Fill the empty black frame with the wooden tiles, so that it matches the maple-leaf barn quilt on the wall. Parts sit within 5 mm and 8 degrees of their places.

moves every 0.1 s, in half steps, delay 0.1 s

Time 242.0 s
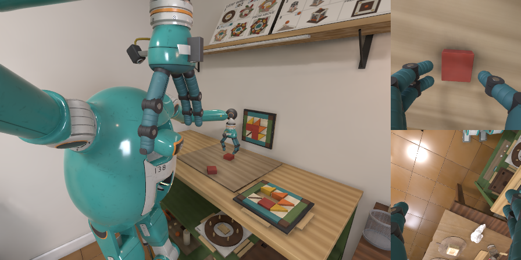C516 R491515325501600500540500592126t500425646i512574647m488574647e434485287 L554609530500600500427501568060t500539645i512462647m488462646e481558544

hold
L500510500502502499500
L500520500504504499500
L500528500
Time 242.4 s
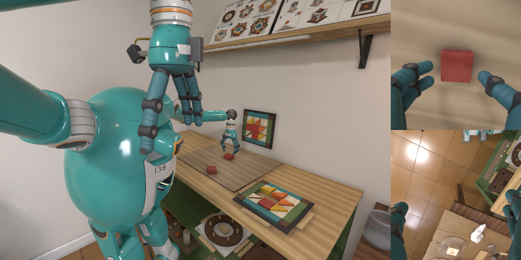C516 R491515325501600500540500592126t500425646i512574647m488574647e434485287 L554611530501600501428500569060t500539645i512462647m488462646e480559544

L500532500
L500526500t500496500i500503500m500503500
L500518500t500498500i500502500m500502500
Lt500496500i500503500m500503500
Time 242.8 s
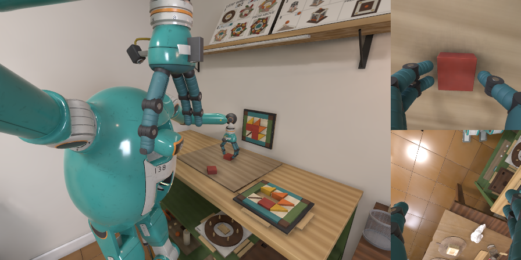C516 R491515325501600500540500592126t500425646i512574647m488574647e434485287 L554617530501600501428500570056t500537645i512463647m488464646e480561543

Lt500501500i500501500m500501500
Lt500496500i500504500m500504500
Lt500495500i500505500m500505500
Li500505500m500505500
Lt500495500i500506500m500505500
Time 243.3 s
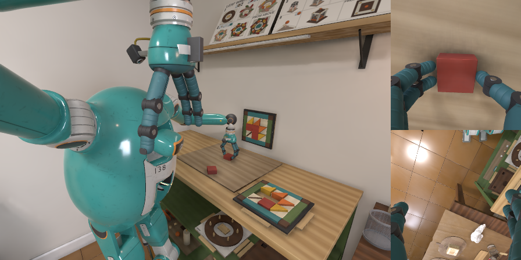C516 R491515325501600500540500592126t500425646i512574647m488574647e434485287 L554617530501600501428500570049t500534645i512467647m488467647e480561543

Lt500498500i500502500m500502500
Lt500494499i500504499m500504499
Lt500490497i500507498m500507498
Lt500489497
L500498500t500489497i500508498m500508498
L500488500t500489498m500508499
L500476500
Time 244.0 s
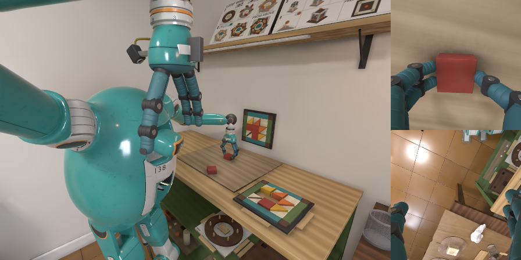C516 R491515325501600500540500592126t500425646i512574647m488574647e434485287 L554617530501600501428500570047t500532645i512468647m488468646e480561543

L500464500
L500458500
L500462500
L500468500
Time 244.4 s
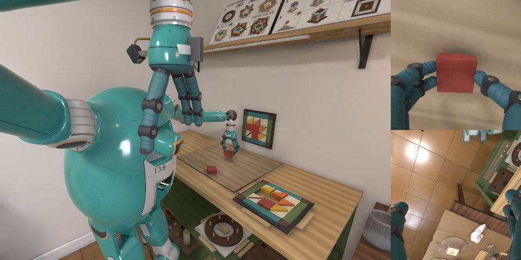C516 R491515325501600500540500592126t500425646i512574647m488574647e434485287 L554610530501600501428500570046t500532645i512468647m488468647e480558544

L501482502
hold
hold
hold
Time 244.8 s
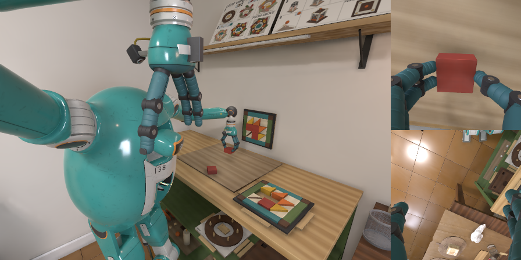C516 R491515325501600500540500592126t500425646i512574647m488574647e434485287 L554606530501600501428500570046t500532645i512468647m488468647e481556545

L505498482500516500500
L510494459497534499500
L518490436497556497500e527500494
L524488415494576495500
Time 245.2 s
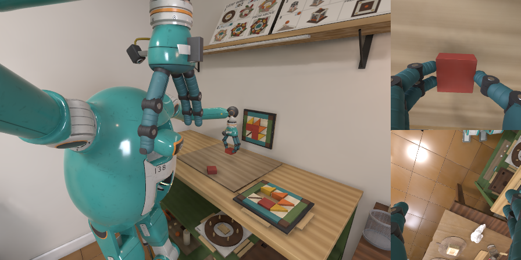C516 R491515325501600500540500592126t500425646i512574647m488574647e434485287 L556605524501600500442501581046t500532645i512468647m488468647e482556544

L528490401494588495500
L529492397496590493500
L528496395495592491500
L528496395495594491500
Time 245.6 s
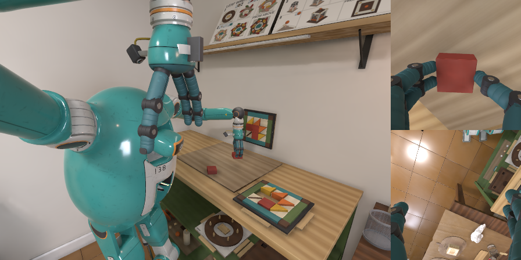C516 R491515325501600500540500592126t500425646i512574647m488574647e434485287 L562603502504600496505504600046t500532645i512468647m488468647e493554542

L528498395496592489500
L528500395496592489500e561514460
L526500396498592488500e561520454
L528500395498594486500e562520450
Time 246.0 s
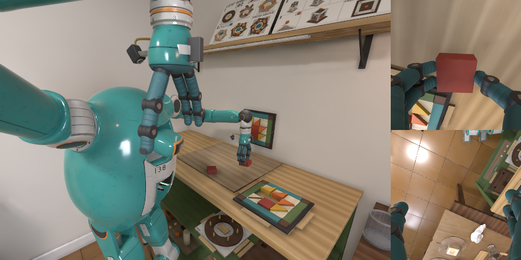C516 R491515325501600500540500592126t500425646i512574647m488574647e434485287 L568603479506599491569502572046t500532645i512468647m488468647e507555534

L526504396498592486500e559520446
L528500395499592484500e557516441
L528500395500592481500
L527506397500592481500
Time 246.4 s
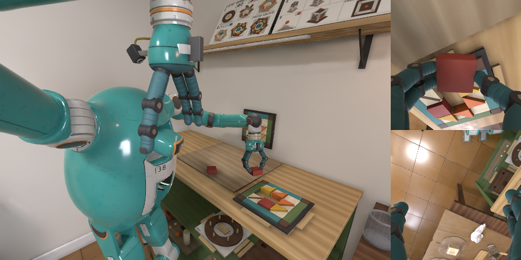C516 R491515325501600500540500592126t500425646i512574647m488574647e434485287 L575603453509599486600491501046t500532645i512468647m488468647e524560518

L527510397500592481500
L527510397502590480500
L523510411502578480500
L517508432501560483500
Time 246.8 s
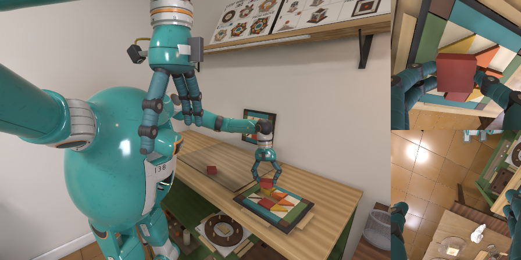C516 R492515325500600500540500592126t500425646i512574647m488574647e434485287 L581606432511598481578480440046t500532645i512468647m488468647e534561503

L511508453501542489500
L508506470500528494500
L504502486
L501500496499504498500
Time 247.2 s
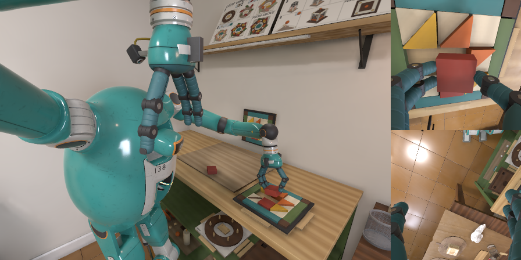C516 R491515325501600500540500592126t500425646i512574647m488574647e434485287 L583607424512597479561477424046t500532645i512468647m488468647e536561498

hold
hold
L501508502
L503516501502500499500
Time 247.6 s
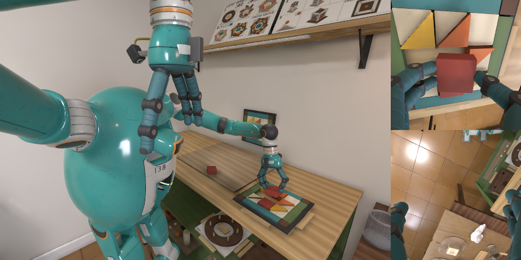C516 R491515325501600500540500592126t500425646i512574647m488574647e434485287 L583607424512597479560476424046t500532645i512468647m488468647e536561498

L502526499
L500530500
L498530501
L500524500
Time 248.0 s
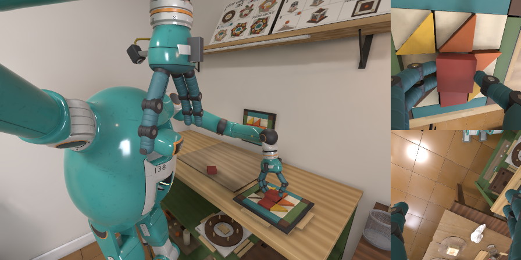C516 R491515325501600500540500592126t500425646i512574647m488574647e434485287 L583613424512597480560477424046t500532645i512468647m488468647e535563497

L500514500
L501506502
L501504502
L500506500t500492499i500506499m500507499
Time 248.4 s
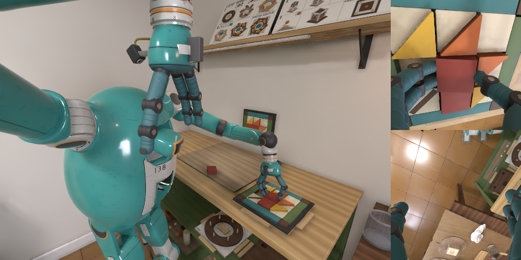C516 R491515325501600500540500592126t500425646i512574647m488574647e434485287 L583616424512597480560477424046t500532645i512468647m488468647e535565497

L500504500t500497500i500502500m500502500
Lt500501500i500499500m500499500
Lt500502500i500498500m500498500
Lt500503500i500497500m500497500
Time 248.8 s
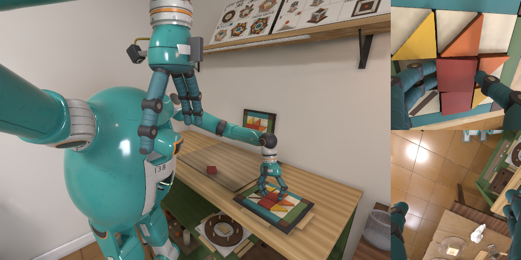C516 R491515325501600500540500592126t500425646i512574647m488574647e434485287 L583617424512597480560477424049t500534646i512467647m488467647e535565497

hold
hold
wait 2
L505500494
L507498489
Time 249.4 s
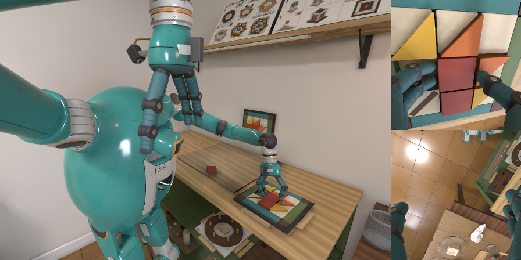C516 R491515325501600500540500592126t500425646i512574647m488574647e434485287 L583617424512597480560477424054t500536646i512465647m488465647e535565497

hold
L501500497
hold
hold
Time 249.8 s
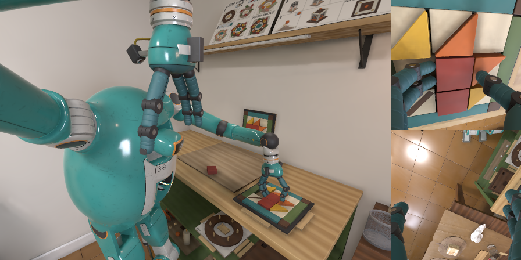C516 R491515325501600500540500592126t500425646i512574647m488574647e434485287 L584617423512597480560477424054t500536646i512465647m488465647e535565496

L499494503
L497484505
L497470505
L497462503503498501500t500503500i500497500m500497500
L484466515506490505500e502492508
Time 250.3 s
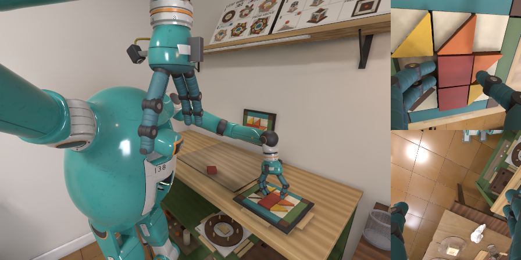C516 R491515325501600500540500592126t500425646i512574647m488574647e434485287 L584612424512597480560477424054t500536646i512465647m488465647e536562497

L466476533509478510500
L442480556516464518500
L420478575519452521500
L408486587518444517500
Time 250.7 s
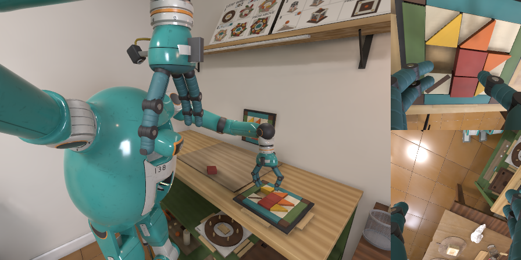C516 R492515325501600500540500592126t500425646i512574647m488574647e434485287 L574606433506599491577489437059t500539646i512462647m488463647e534561504

L403494593514440512500e457472584
L399500594507438508500e443460599
L401506593502440506500
L412512582499448504500
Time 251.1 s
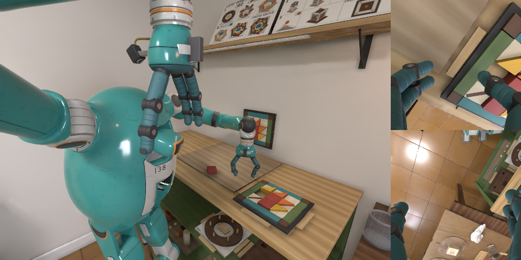C516 R492515325501600500540500592126t500425646i512574647m488574647e434485287 L552605453501600500597499477059t500539646i512462647m488462647e521554525

L432514565501458502500
L453516544501470502500
L471512528501482502500
L487506512501492502500
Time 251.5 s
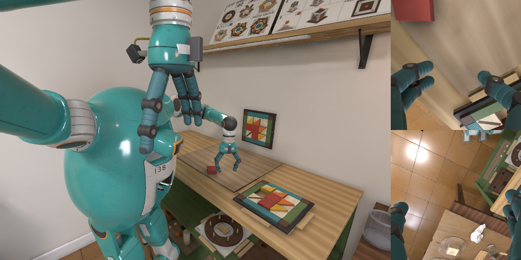C516 R491515325501600500540500592126t500425646i512574647m488574647e434485287 L539608466501600500600499505059t500539646i512462647m488462647e510547535

L495502504
hold
L501500502500500500500
hold
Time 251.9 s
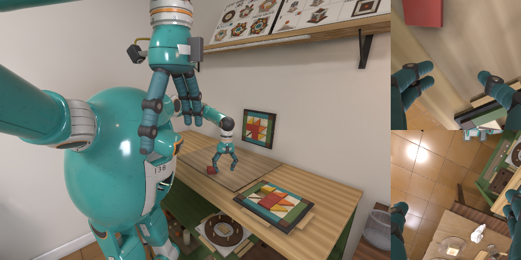C516 R491515325501600500540500592126t500425646i512574647m488574647e434485287 L537609467500600500600500507059t500539646i512462647m488462647e509547536

B499500500
B492505500
B479512500
B466519500
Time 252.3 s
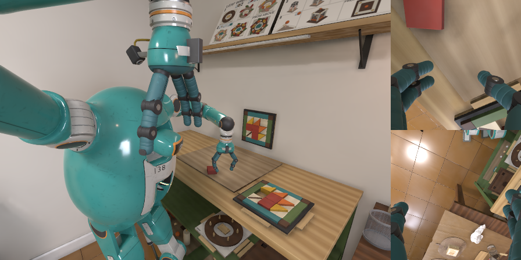C516 R491515326500600501540499592126t500425646i512574647m488574647e433485288 L536609468500600500600500507059t500539646i512462647m488462647e508547537

B459523500
B460523500
B469518500
B483510500
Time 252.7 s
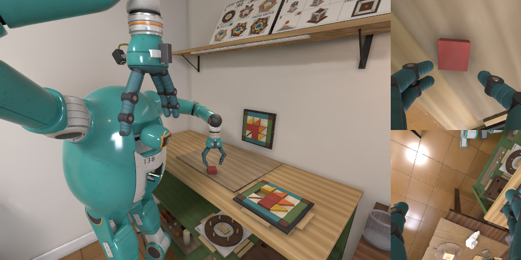C516 R476514345501600500540500592126t500425646i512574647m488574647e419485305 L522609487500600499600500507059t500539646i512462647m488462647e495547555

hold
L506500492
hold
hold
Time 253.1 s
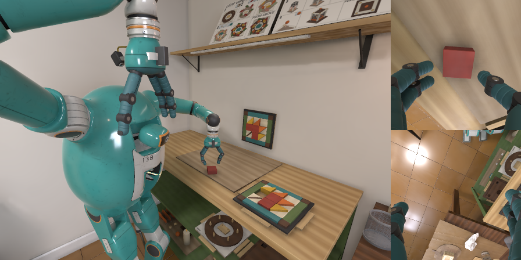C516 R477515344500600500540500592126t500425646i512574647m488574647e419485306 L523609486500600500600500507059t500539646i512462647m488462647e494547555

hold
hold
hold
hold
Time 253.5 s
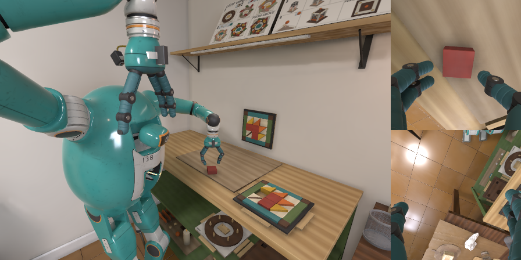C516 R476515345501600500540500592126t500425646i512574647m488574647e419485306 L522609487500600500600500507059t500539646i512462647m488462647e494547555

hold
hold
L503514501500502500500
L503530503502504499500
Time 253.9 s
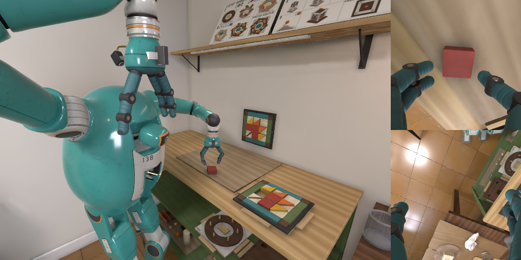C516 R476515345501600500540500592126t500425646i512574647m488574647e419485306 L523610487500600500600500506059t500539646i512462647m488462647e494548555

L503536501502504499500
L502534499t500499500i500501500m500501500
L500526500t500495500i500503500m500503500
L498516501t500499500i500501500m500501500
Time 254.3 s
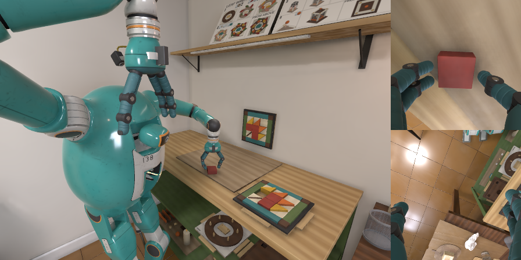C516 R476515345501600500540500592126t500425646i512574647m488574647e419485306 L523617487500600501600500504057t500538646i512463647m488463647e493552555

L500508500t500496500i500503500m500503500
Lt500501500i500501500m500500499
Li500501500m500500499
Lt500496500i500504500m500504500
Lt500495500i500505500
Lt500495500i500505500
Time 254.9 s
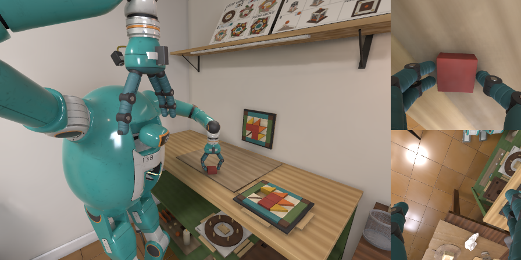C516 R476515345501600500540500592126t500425646i512574647m488574647e419485306 L523618487500600501600500504052t500535646i512466647m488466646e493552554

Lt500499500i500501500m500505501
Lt500496499i500502500m500502500
Lt500492498i500505499m500505499
L500498500t500488497i500508498m500507498
L500488500
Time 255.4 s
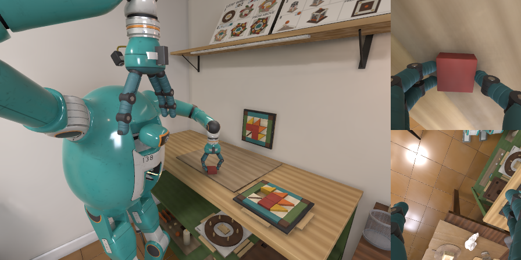C516 R476515345501600500540500592126t500425646i512574647m488574647e419485306 L523618487500600501600500504047t500532645i512468647m488468647e493552555

L500476500i500509499m500508499
L500466500
L500458500
L500460500
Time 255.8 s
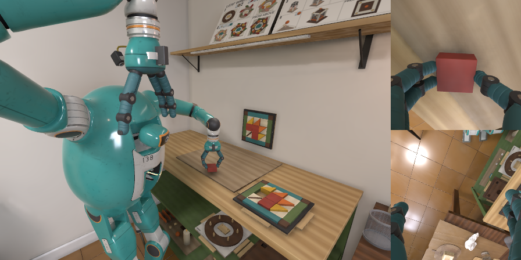C516 R476515345501600500540500592126t500425646i512574647m488574647e419485306 L523613487500600501600500504047t500532645i512468647m488468647e494550555

L500470500
L501484502
L500494500
hold
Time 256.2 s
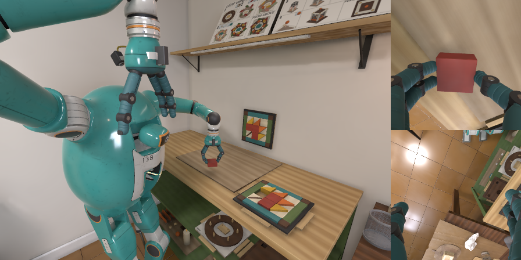C516 R476515345501600500540500592126t500425646i512574647m488574647e419485306 L523606487500600501600500504047t500532645i512468647m488468647e495545556

hold
L516494485498508501500
L535488464497518499500
L557486441497530497500
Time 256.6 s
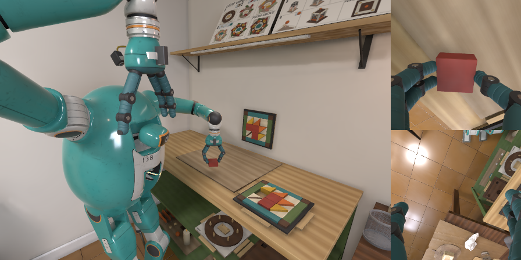C516 R476515345501600500540500592126t500425646i512574647m488574647e419485306 L525605485500600500600500500047t500532645i512468647m488468647e496546555

L575486423497538497500
L586490413497544497500
L589496408496546495500
L590500405496548493500
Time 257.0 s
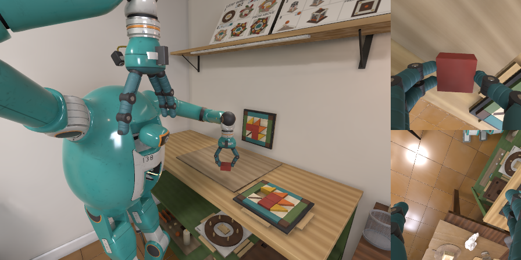C516 R476515345501600500540500592126t500425646i512574647m488574647e419485306 L542603468502600497596498471047t500532645i512468647m488468647e510554539

L591502407496548493500
L590506405498546492500
L587510408498544492500
L576514422496540493500
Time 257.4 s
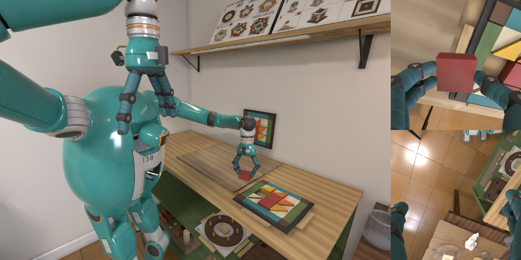C516 R476515345501600500540500592126t500425646i512574647m488574647e419485306 L562604447504600494579494439047t500532645i512468647m488468647e524557517

L562518437496532495500
L543516457498522494500
L528512475498514494500
L514506490
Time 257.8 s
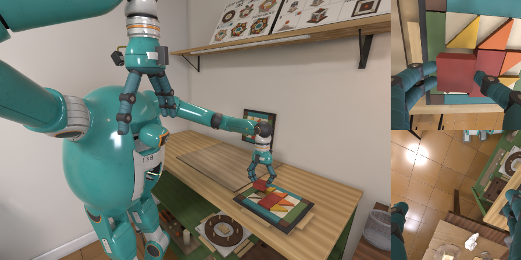C516 R476515345501600500540500592126t500425646i512574647m488574647e419485306 L575607434505600492563490423047t500532645i512468647m488468647e529556499

hold
L500500500
hold
L500502500
L500508500
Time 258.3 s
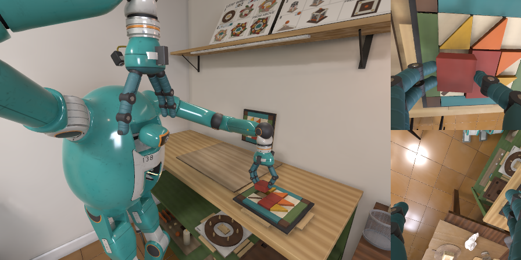C516 R476515345501600500540500592126t500425646i512574647m488574647e419485306 L575608433506599491563490423047t500532645i512468647m488468647e529556499

L500516500501500502500
L500522500
L500526500
L500522500
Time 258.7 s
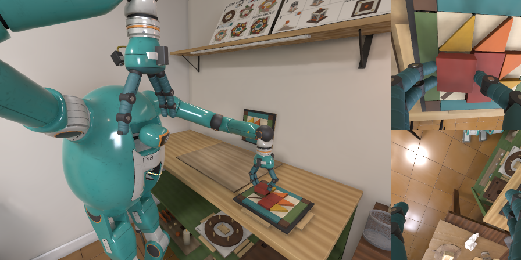C516 R476515345501600500540500592126t500425646i512574647m488574647e419485306 L575612433505600492563490423047t500532645i512468647m488468647e529557498

L500516500
L500510500
L498506501
L500504500
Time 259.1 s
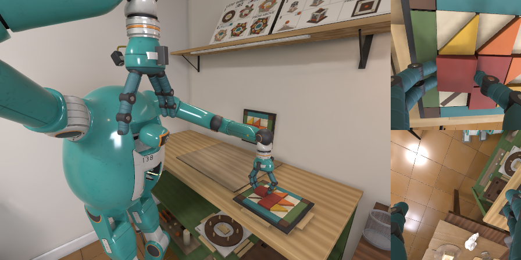C516 R476515345501600500540500592126t500425646i512574647m488574647e419485306 L575615434505600492563490423047t500532645i512468647m488468647e528558498

L501504502t500492499i500506499m500506499
Lt500497500i500502500m500502500
L500500500t500501500i500499500m500499500
Lt500502500i500498500m500498500
Lt500503500i500497500m500497500
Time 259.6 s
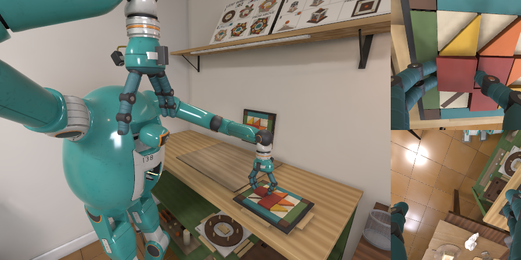C516 R476515345501600500540500592126t500425646i512574647m488574647e419485306 L575616434505600492563490423048t500533646i512467647m488468647e528559498

Lm500497500
Lm500498500
hold
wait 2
L500494500
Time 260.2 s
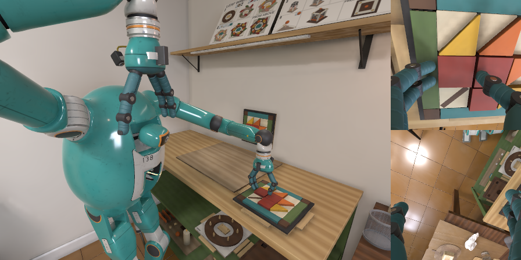C516 R476515345501600500540500592126t500425646i512574647m488574647e419485306 L575616434505600492563490423054t500536646i512465647m488465647e528559498

L500484500
L500474500
L499472503t500504500i500496500m500497500
L494480506500498500500t500512500i500488500m500488500
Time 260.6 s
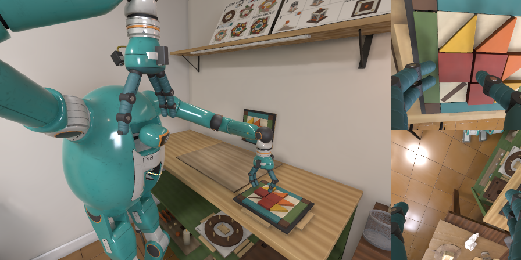C516 R476515345501600500540500592126t500425646i512574647m488574647e419485306 L575611434505600492563490423054t500536646i512465647m488464647e529557498

L487490512503496501500t500520500i500480500m500480500
L479492521503492503500t500524500i500475500m500475500e493506519
L471488528503490503500t500528499i500475499m500475499
L466486533504488505500t500522499i500479499m500479499
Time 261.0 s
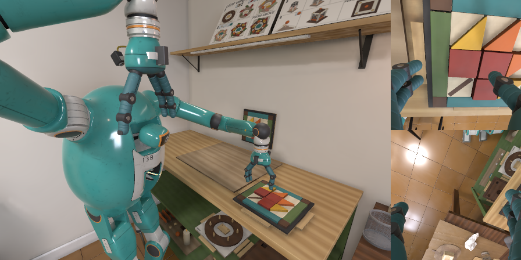C516 R476515345501600500540500592126t500425646i512574647m488574647e419485306 L572608437504600493566492426097t500558646i512443648m488443648e528557501

L465488536506488505500t500512499
L466486533506488505500t500505500
L466486533506488505500
L464486534506488505500
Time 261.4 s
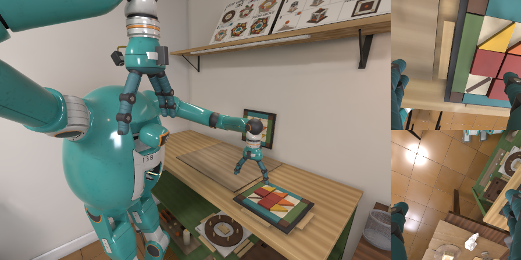C516 R476515345501600500540500592126t500425646i512574647m488574647e419485306 L564605445502600497573496432126t500575645i512426647m488426646e527557509

L464486534504488505500
L464484534503488503500
L465486536503488501500
L465486536500488500500e486484544
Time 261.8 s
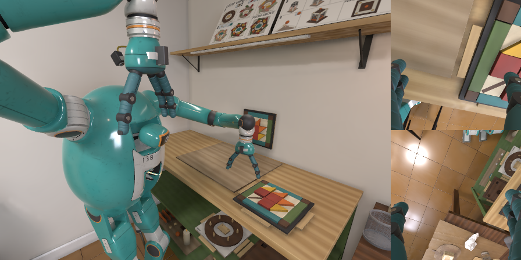C516 R476515345501600500540500592126t500425646i512574647m488574647e419485306 L556602452500600500579500439126t500576646i512426647m488426647e524556517

L464486534501488502500e487472546
L464486534501488502500e486474542
L464484534500488500500
L463486535501488502500
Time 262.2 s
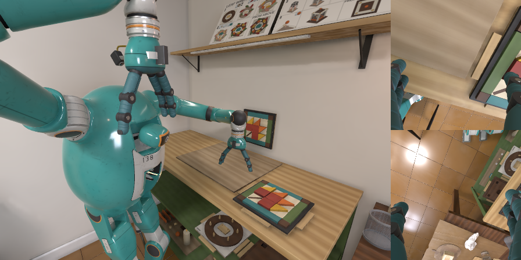C516 R476515345501600500540500592126t500425646i512574647m488574647e419485306 L548599460500600500585500447126t500576646i512426647m488426647e521551527

L465486536499488503500
L467486535498488501500
L465486536500488500500
L464486534501488502500
